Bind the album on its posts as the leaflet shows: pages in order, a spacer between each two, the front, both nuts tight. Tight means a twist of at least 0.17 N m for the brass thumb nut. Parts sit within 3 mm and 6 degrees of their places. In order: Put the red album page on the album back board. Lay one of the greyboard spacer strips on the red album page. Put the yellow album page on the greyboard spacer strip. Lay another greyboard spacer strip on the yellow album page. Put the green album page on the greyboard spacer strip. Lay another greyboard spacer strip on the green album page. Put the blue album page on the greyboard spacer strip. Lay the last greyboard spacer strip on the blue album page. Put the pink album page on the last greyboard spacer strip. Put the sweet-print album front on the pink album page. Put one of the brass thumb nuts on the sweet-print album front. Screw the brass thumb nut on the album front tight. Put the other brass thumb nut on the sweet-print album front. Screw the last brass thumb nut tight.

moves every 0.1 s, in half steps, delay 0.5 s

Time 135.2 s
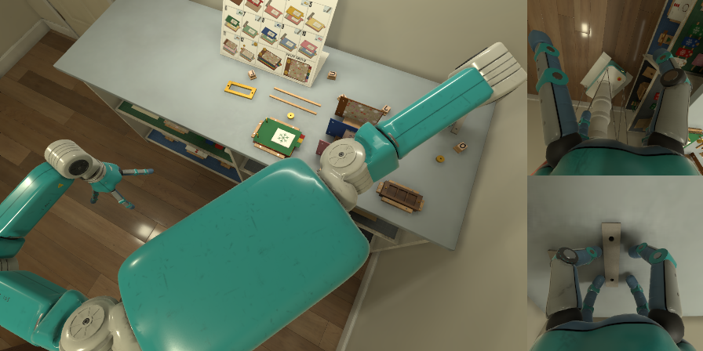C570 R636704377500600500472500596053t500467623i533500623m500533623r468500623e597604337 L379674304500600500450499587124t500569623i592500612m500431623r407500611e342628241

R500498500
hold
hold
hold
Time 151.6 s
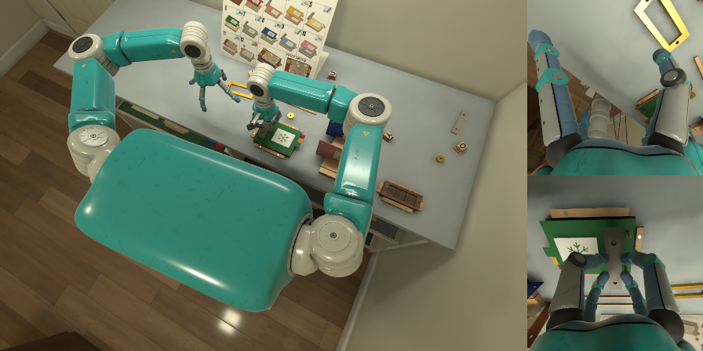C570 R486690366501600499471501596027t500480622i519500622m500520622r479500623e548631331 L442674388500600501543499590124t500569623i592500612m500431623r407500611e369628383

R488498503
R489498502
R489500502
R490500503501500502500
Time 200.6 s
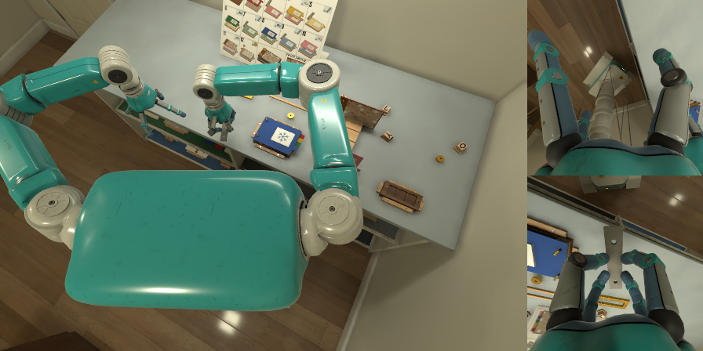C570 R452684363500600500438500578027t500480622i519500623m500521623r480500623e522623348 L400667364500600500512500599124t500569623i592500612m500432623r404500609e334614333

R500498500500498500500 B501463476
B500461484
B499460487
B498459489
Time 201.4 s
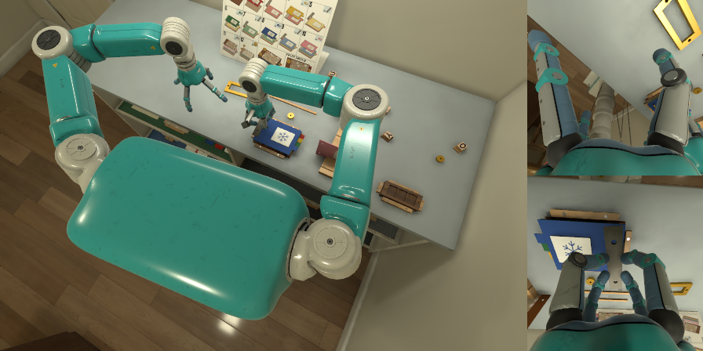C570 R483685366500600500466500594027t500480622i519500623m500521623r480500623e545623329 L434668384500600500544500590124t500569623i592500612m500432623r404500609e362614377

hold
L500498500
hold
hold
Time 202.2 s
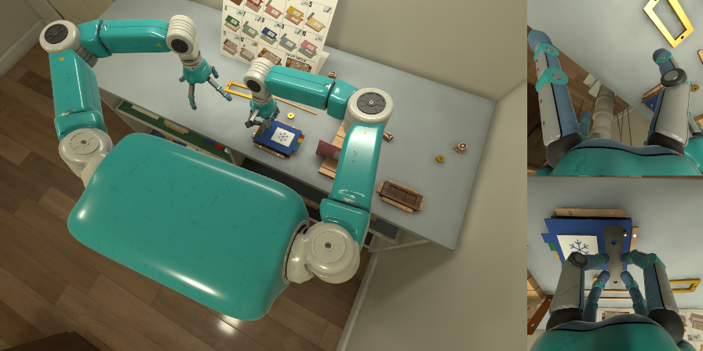C570 R484684366500600500467500594027t500480622i519500623m500521623r480500623e545623328 L436667385500600500545500589124t500569623i592500612m500431623r404500609e363614378

R512522493500506500500 L502498499
R507510491502504499500
L499496498
R498498501 L497498499
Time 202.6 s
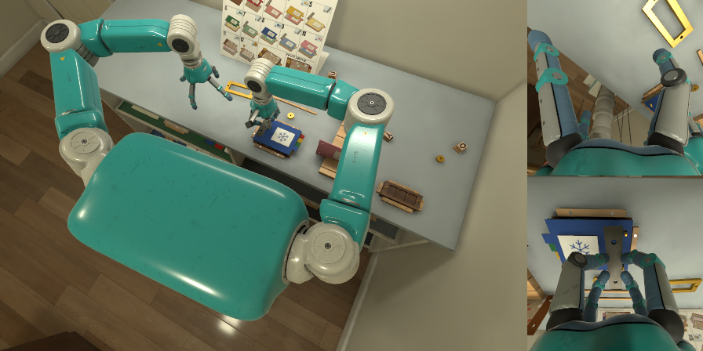C570 R484685366500600500467500594027t500480622i519500623m500521623r480500623e546624329 L436667385500600500545500589124t500569623i592500612m500432623r404500609e363614378

hold
hold
hold
hold
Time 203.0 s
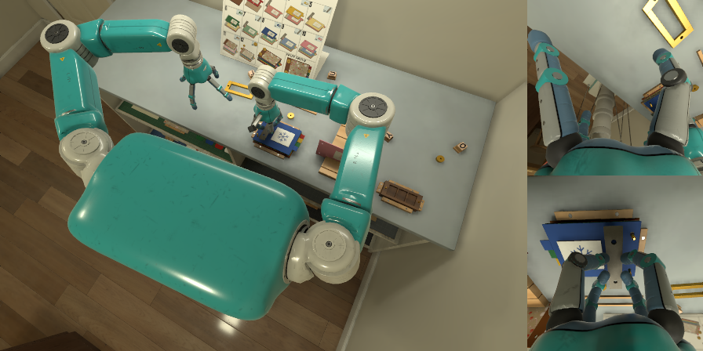C570 R487690365501600500472500596027t500480622i519500623m500521623r480500623e547626328 L436667385500600500545500589124t500569623i592500612m500431623r404500609e363614378

hold
R496498500
R492498502500498500500
R490498503
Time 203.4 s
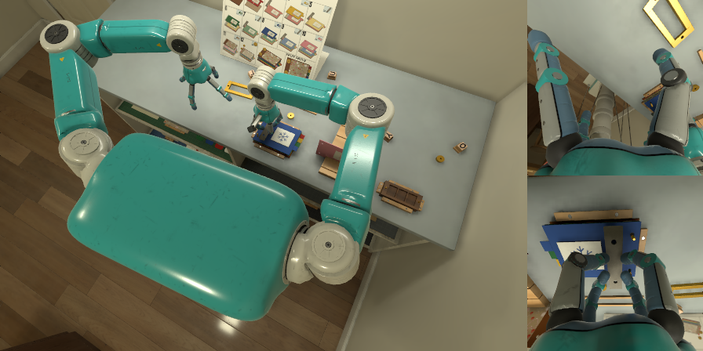C570 R487690365501600500472500596027t500480622i519500623m500521623r480500623e547626327 L436667384500600500545500589124t500569623i592500612m500431623r404500609e363614378

R490498503
R490498503 L499496498
R490498503
R490498503
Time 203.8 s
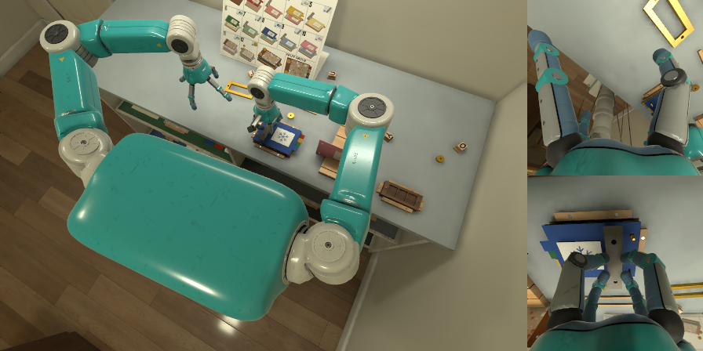C570 R486690365501600500472501596027t500480622i519500623m500521623r480500623e547626327 L436668384500600500545500589124t500569623i592500612m500432623r404500609e363614378

R490498503
R490498503
R490498503
R490498503
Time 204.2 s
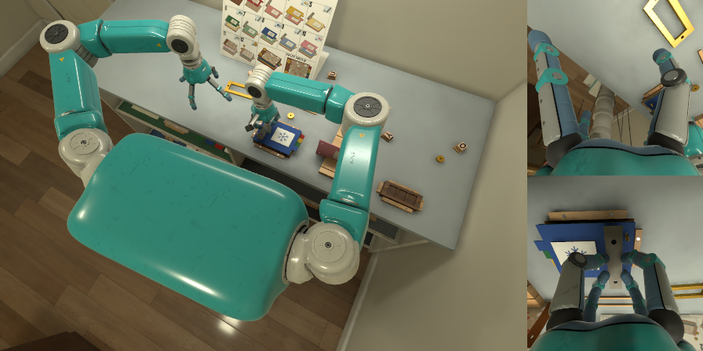C570 R484690366501600500472501596027t500480622i519500623m500521623r480500623e544627328 L436667384500600500545500589124t500569623i592500612m500431623r404500609e363614378

R490498503
R492500502
hold
R498502501
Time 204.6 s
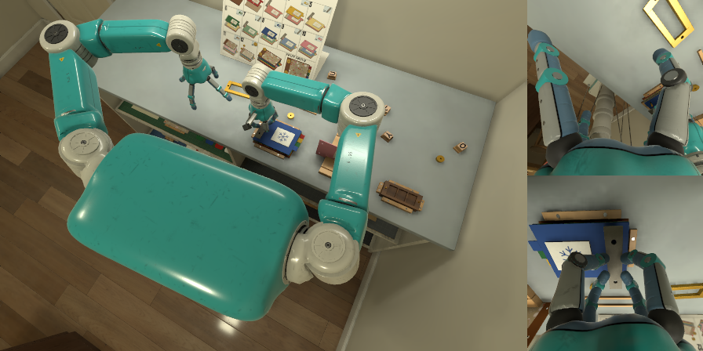C570 R483691367501600500472501596027t500480622i519500623m500521623r480500623e542627329 L436667385500600500545500589124t500569623i592500612m500432623r404500609e363614378

R499502498
R499502498
R499502498
R499502498
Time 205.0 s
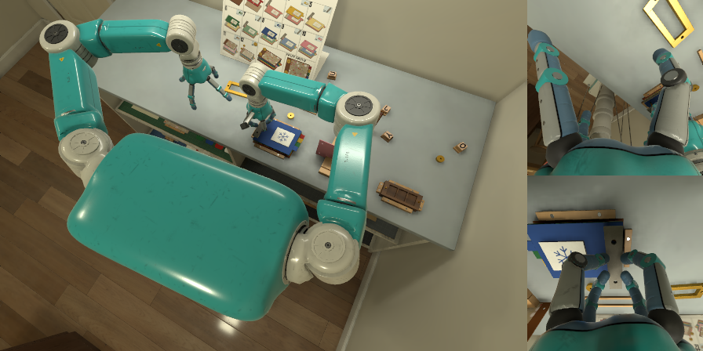C570 R481691368501600500472501596027t500480622i519500623m500521623r480500623e540627329 L436667385500600500545500589124t500569623i592500612m500432623r404500609e363614378

R501502497
R501504497
R499504498
R499504498
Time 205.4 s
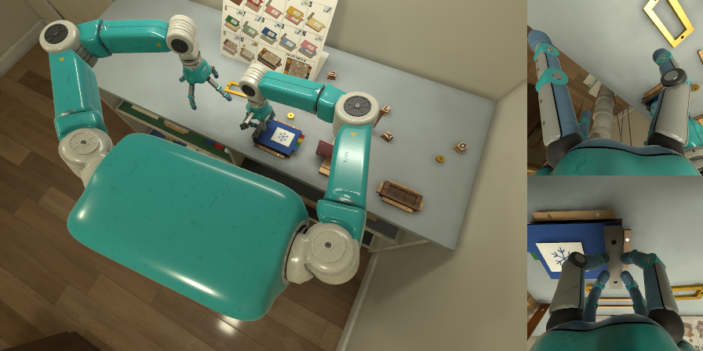C570 R480692368501600500472501596027t500480622i519500623m500521623r480500623e540628329 L436667385500600500545500589124t500569623i592500612m500431623r404500609e363614378

R499506498
R500508500
R500508500
R499508498
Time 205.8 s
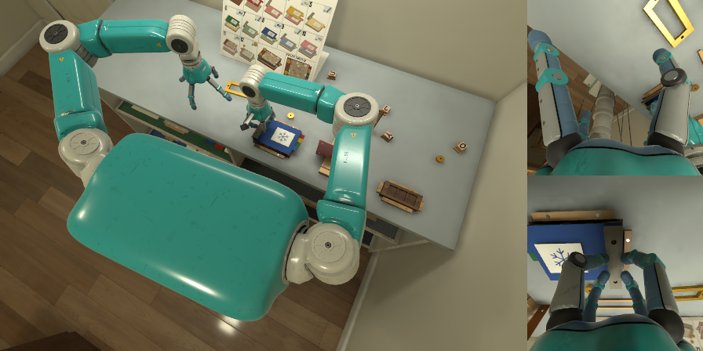C570 R481693368501600500472501596027t500480622i519500623m500521623r480500623e540628329 L436667384500600500545500589124t500569623i592500612m500431623r404500609e363614378

R499498498
hold
hold
hold
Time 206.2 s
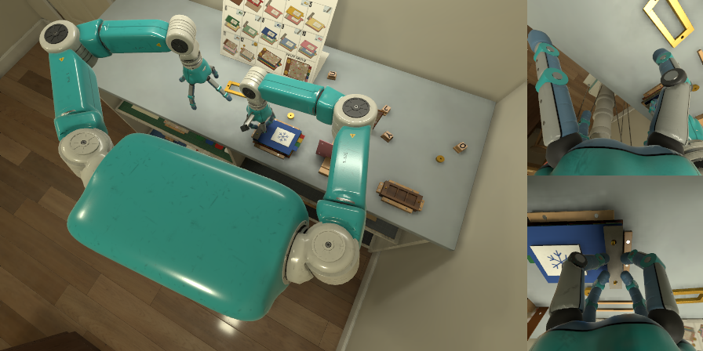C570 R481695368501600500472501596027t500480622i519500623m500521623r480500623e540630329 L436667384500600500545500589124t500569623i592500612m500432623r404500609e363614378

hold
hold
Rm500489495r513500494
Rt500505498i490500496m500491496r511500495
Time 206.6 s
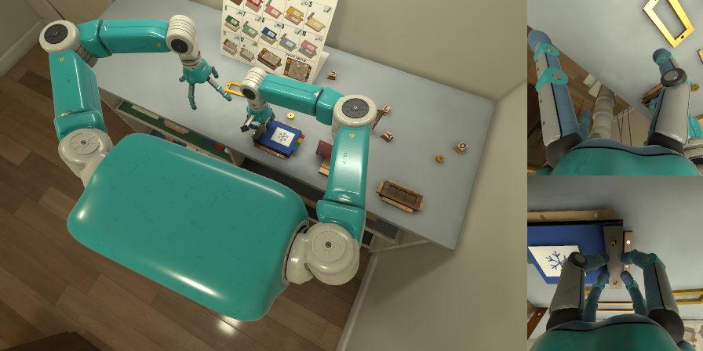C570 R481695368501600500472500596027t500480622i519500623m500521623r480500623e540630329 L436667385500600500545500589124t500569623i592500612m500431623r404500609e363614378

Rt500500499i498500498m500498498r503500497
Rt500494500i505500500m500504500r496500499
Rt500493501i508500501m500506501r493500500
R499496498t500493501i508500501m500507501r493500501
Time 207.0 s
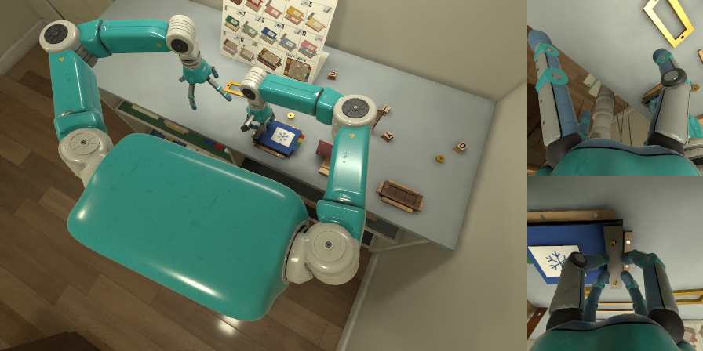C570 R481695368501600500472501596027t500480622i519500623m500521623r480500623e540630329 L436667384500600500545500589124t500569623i592500612m500432623r404500609e363614378

Rt500497501m500504501r496500501
R501488497i502500500
R501476497
R517460490502500503500
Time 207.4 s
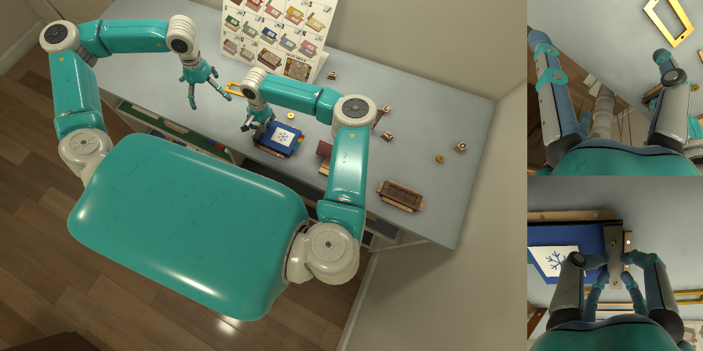C570 R481695368501600500472501596029t500479622i520500622m500521622r479500622e540630329 L436667384500600500545500589124t500569623i592500612m500432623r404500609e363614378

R544448476504500507500t500501500m500499500r501500500
R574448463507500512500i498500499m500498499r502500499
R596458450507498517500t500505499i493500498m500492498r507500498
R606464444508498518500t500504500i497500500m500496500r504500500
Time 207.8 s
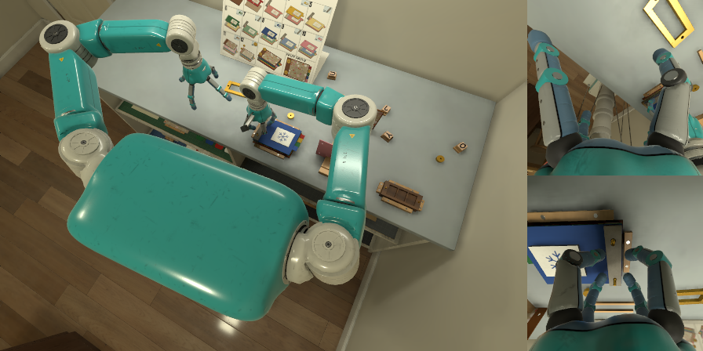C570 R481694368501600500471501596041t500473623i527500623m500527623r473500623e540629329 L436667385500600500545500589124t500569623i592500612m500432623r404500609e363614378

R608466443508500518500t500502500i498500500m500497500r502500500e626488402
R609466445507500517500t500505498i493500498m500493498r507500498e612482392
R609466445507498517500t500501500i499500500m500499500r501500500
R608466443508498518500t500504499i495500499m500495499r505500499
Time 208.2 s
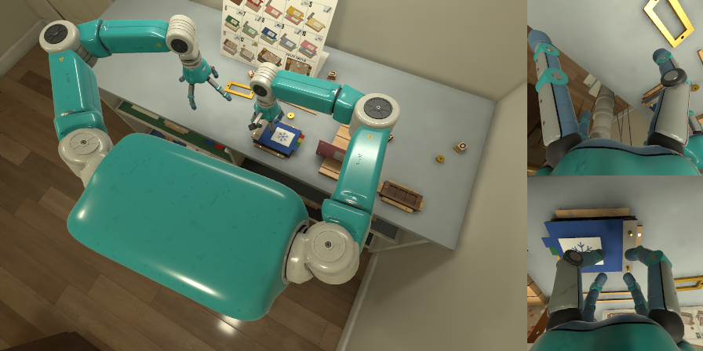C570 R489685364496600503471496596040t500473623i527500623m500526623r474500623e553625325 L436667385500600500545500589124t500569623i592500612m500431623r404500609e363614378

R608466443508498518500t500498502i503500502m500504502r497500502
R609466445508500518500t500498501
R611466444508500518500m500504501
R603476446507498517500
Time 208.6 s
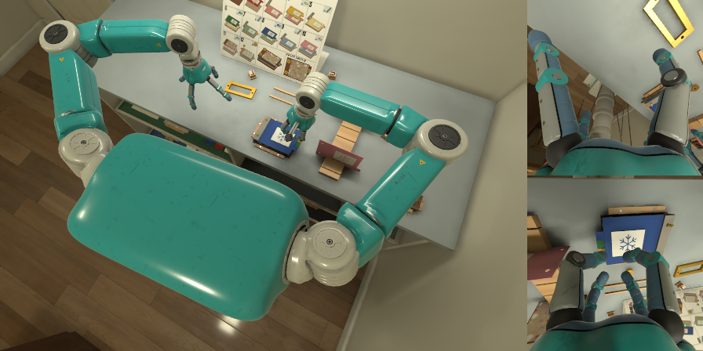C570 R515677351481598510472485595027t500479622i520500621m500519622r480500622e585622298 L436667385500600500545500589124t500569623i592500612m500432623r404500609e363614378

R593494452506498515500r499500500
R566512466504500511500
R530524484
R507520496 L500498500
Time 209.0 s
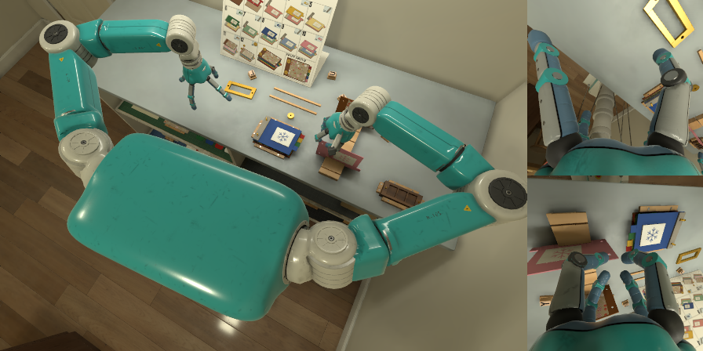C570 R535671341470594516474476593029t500478623i521500623m500521623r479500623e596618275 L436667384500600500545500589124t500569623i592500612m500431623r404500609e363614378

R499510498
hold
R499498498
hold
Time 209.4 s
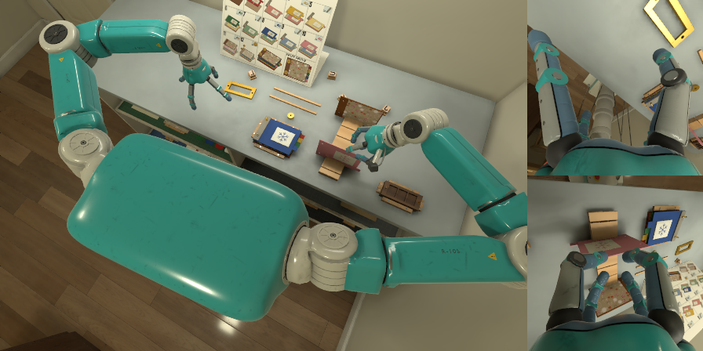C570 R554670331459589521476468592032t500477623i523500623m500523623r478500623e598614252 L436667384500600500545500589124t500569623i592500612m500431623r404500609e363614378

hold
hold
R499510505e501502506
R499524510502500499500e501508513
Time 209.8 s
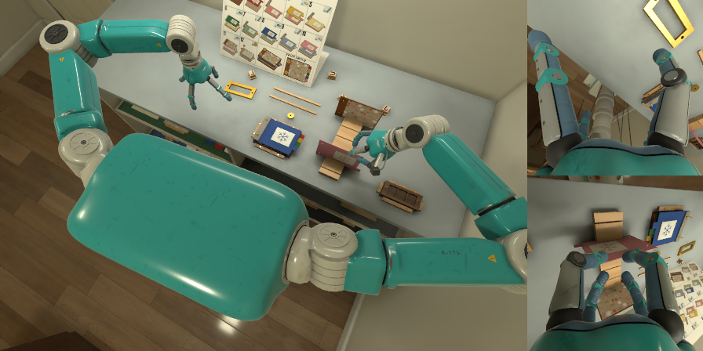C570 R555673331459589520476468592032t500477623i523500623m500523623r478500623e598614251 L436667384500600500545500589124t500569623i592500612m500431623r404500609e363614378

R500528507
R499526503
R499524498
R499522498
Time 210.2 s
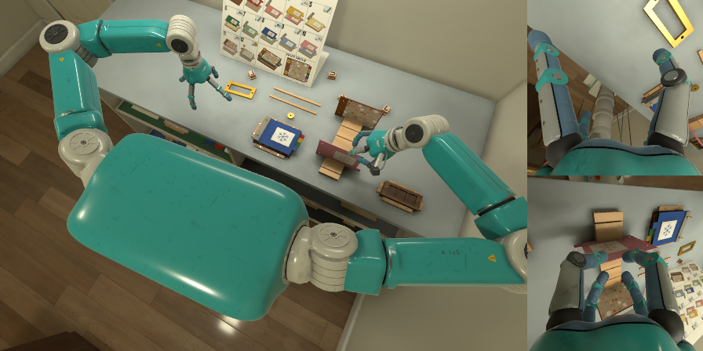C570 R555673331459589520476468592032t500477623i523500623m500523623r478500623e598614251 L436667384500600500545500589124t500569623i592500612m500432623r404500609e363614378

R499512498
hold
hold
Rt500504500i496500500m500496500r504500500
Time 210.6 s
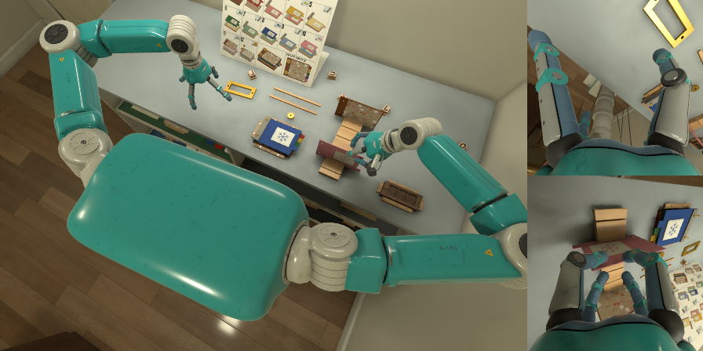C570 R555679332460589521476468592032t500477623i523500623m500523623r478500623e598617254 L436667385500600500545500589124t500569623i592500612m500432623r404500609e363614378

Rt500505500i495500500m500495500r505500500
Rt500505500i495500500m500495500r505500500
Rt500505500i495500500m500495500r505500500
Rt500505500i495500500m500495500r505500500
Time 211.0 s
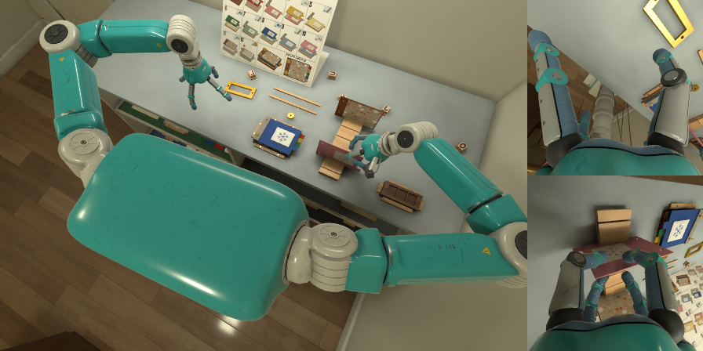C570 R555682332460589521476468592032t500477623i523500623m500523623r478500623e599618254 L436667384500600500545500589124t500569623i592500612m500432623r404500609e363614378

Rt500505500i495500500m500495500r505500500
Rt500505500i494500500m500495500r506500500
Rt500505500i494500500m500495500r506500500
Rt500505500i494500500m500494500r506500500
